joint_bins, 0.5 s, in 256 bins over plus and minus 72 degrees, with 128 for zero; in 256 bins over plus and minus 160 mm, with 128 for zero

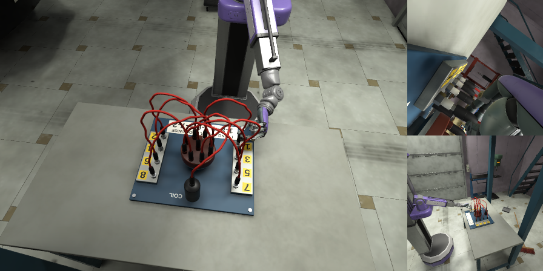R joints -16 62 110 -115 -44 41, 744 30 88, 49 -86 -11, 87 50 1, 7, tips 13 36 121, 24 59 122, 6 57 122, -8 29 65, -16 32 56. Torso joints 715. Base. Camera 1277 -67 823, -57 -5 -82, -12 99 2

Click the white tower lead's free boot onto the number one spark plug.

130 124 128 114 133 139 0 129 130 126 128 127 127 128 126 127 128 128 128 128 128 128 128 128 128 128
